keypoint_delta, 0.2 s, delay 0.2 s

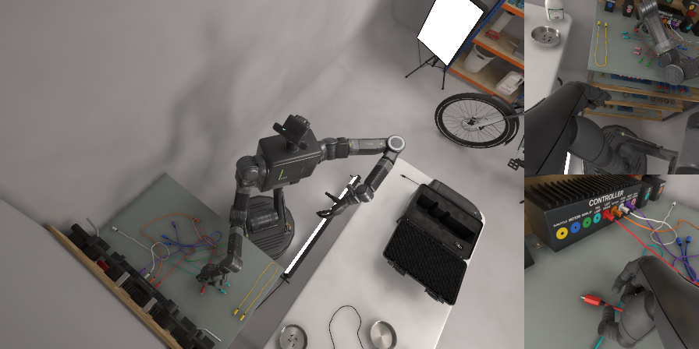R -72 1679 269, -12 90 -43, -97 -1 26, 10, tips 18 29 107, 18 65 107, 7 43 75, -10 40 66, -22 39 60. L 511 1462 650, -60 66 46, 38 -27 89, 96, tips 15 12 123, 21 -106 124, 4 -106 125, -13 -107 122, -28 -104 102. Base. Camera 1720, 11 87 48, 99 -13 0

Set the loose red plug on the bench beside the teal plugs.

R485521481507500502506500499t499500499i500500500m500500500r500500500l500500500 L500500500 B500500500
